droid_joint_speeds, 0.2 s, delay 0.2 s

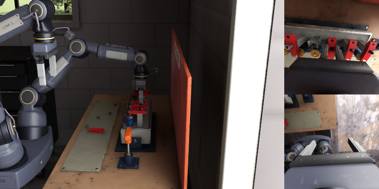R joints -114 15 -118 71 -8 114 -7, 309 -275 437, 0 0 -100, 0 -100 0, 110. L joints -4 44 0 54 -20 83 6, 604 238 172, 0 0 -100, 0 -100 0, 22. Torso joints 587. Base. Camera 672 -1368 738, -4 95 -32, 100 4 -1

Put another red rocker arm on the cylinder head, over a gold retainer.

[0.00, 0.00, -0.01, 0.00, 0.00, 0.00, 0.00, 0.00, 0.00, 0.00, 0.00, 0.00, 0.00, 0.00, 0.00, 0.71, 0.000, 0.000, 0.000, 0.00]
